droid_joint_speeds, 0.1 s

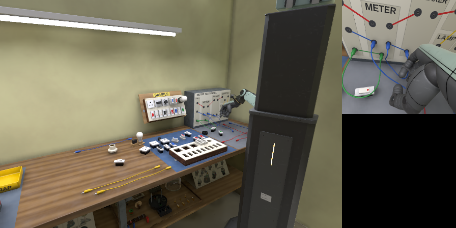R joints -47 12 89 26 -69 -2, 366 498 112, -37 20 -91, 57 82 -5, 9, tips 22 36 128, 23 76 131, 8 53 89, -13 48 80. Torso joints 766. Base. Camera -1071 -144 551, 74 62 -26, 65 -76 0

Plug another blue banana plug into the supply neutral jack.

[0.32, 0.38, -0.64, 0.56, -0.54, -1.39, 0.92, 0.000, 0.000, 0.000, 0.000, 0.000, 0.000, 0.000, 0.000, 0.000, 0.000, 0.000, 0.000, 0.000, 0.000, 0.000, 0.00]
